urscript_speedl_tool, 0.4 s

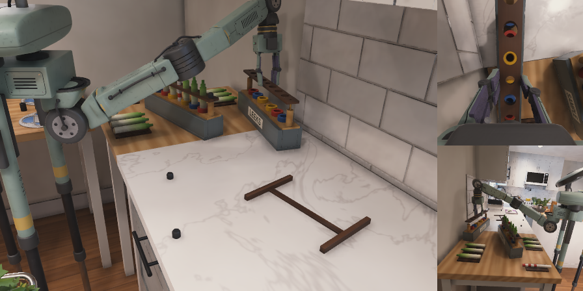R 167 346 1213, 5 98 -18, -97 0 -26, 39. Base. Camera 512, 0 44 90, 100 -1 0

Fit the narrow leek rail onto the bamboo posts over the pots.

speedl(in_tool([-0.002, -0.002, 0.018, 0.00, 0.00, 0.00]), a=5)
rq_move(191)
set_base([0.000, 0.000, 0.000])
